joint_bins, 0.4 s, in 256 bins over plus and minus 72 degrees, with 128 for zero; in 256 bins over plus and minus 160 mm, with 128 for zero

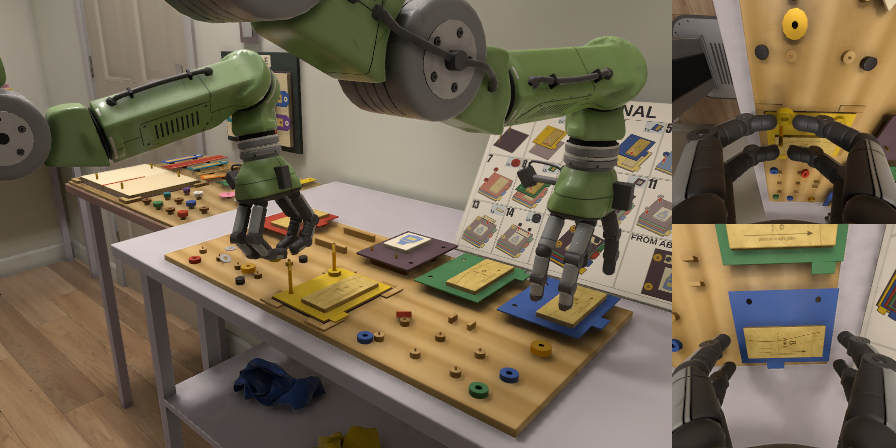R joints 8 18 32 40 145 109 136, 586 -266 870, 0 0 -100, 100 1 0, 120, tips 18 -68 147, 18 68 147, -18 68 147, -18 -68 147. L joints -13 -21 27 97 56 -123 -121, 374 75 867, 1 -22 -97, 100 1 0, 14, tips 18 15 130, 18 -15 130, -18 -12 129, -18 12 129. Torso joints 813. Base. Camera -100 -529 1183, 66 68 -33, 71 -70 -2

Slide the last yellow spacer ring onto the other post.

128 128 128 128 128 128 128 242 128 128 128 128 128 128 128 128 128 128 128 128 115 128 134 128 130 124 144 0 128 128 128 128 128 128 128 129 128 128 127 128 128 128 128 128
